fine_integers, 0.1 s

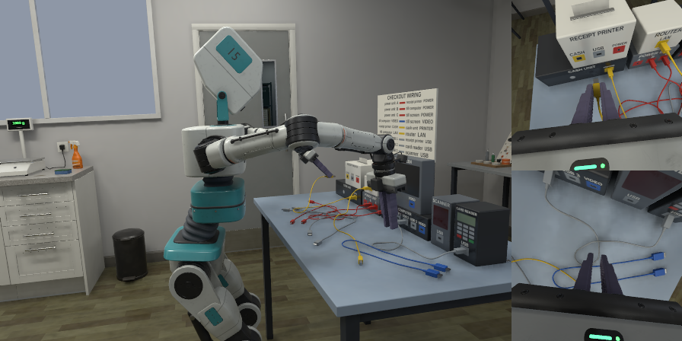R 607 -238 85, 14 4 -99, 34 -94 1, 16. L 537 379 145, 68 6 -73, 9 -100 1, 15. Base. Camera 192 -1325 444, -1 99 -15, 100 0 -5
60702,-23844,8521,-30705,-5398,-2285,1592,53687,37946,14514,-28905,-1356,-11467,1481,0,0,0

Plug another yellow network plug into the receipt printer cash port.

60715,-23840,9001,-30703,-5396,-2247,1592,56843,40949,13892,-28429,-2319,-11710,0,9,1,0
